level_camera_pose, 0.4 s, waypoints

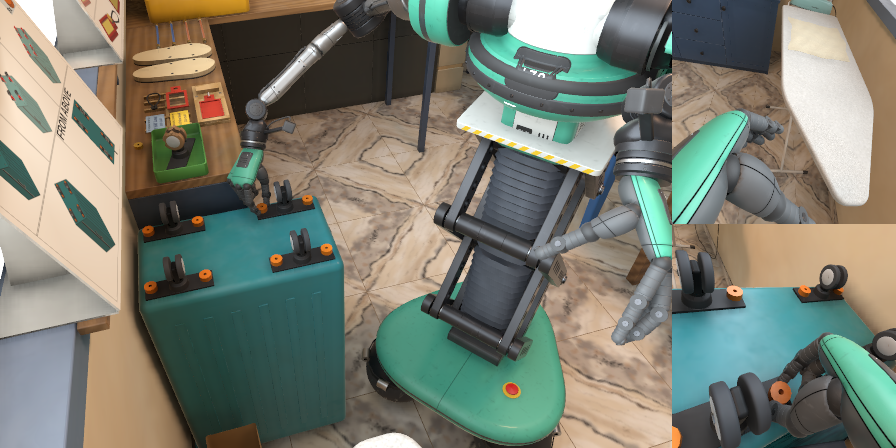R -192 836 966, 22 97 -12, -50 0 -87, 10, tips 15 30 124, 16 65 125, 7 44 65, -10 42 57, -22 41 52. L 262 458 381, -67 70 -23, -51 -21 84, 96, tips 15 12 123, 21 -106 124, 4 -106 125, -13 -107 122, -28 -104 102. Base. Camera 1568, -1 68 73, 100 2 0
R452709492522597488450500413010t500500500i500500500m500500500r500500500l500500500 L565615345433570477449479584096t500500500i500500500m500500500r500500500l500500500 B500500500

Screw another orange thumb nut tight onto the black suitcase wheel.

R452709491525597503512500401014t500496500i500504500m499500501
